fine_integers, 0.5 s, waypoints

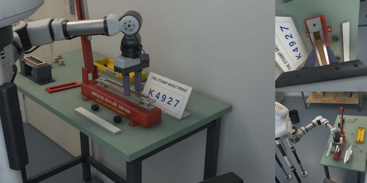R 691 -170 92, 0 -1 -100, -91 42 -1, 35. Base. Camera -391 -657 609, 84 36 -40, 39 -92 -1
69108,-17005,9152,16826,-26465,163,3523,0,0,0

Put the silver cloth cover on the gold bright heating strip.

69116,-17022,8018,16831,-26477,149,2684,14,13,0
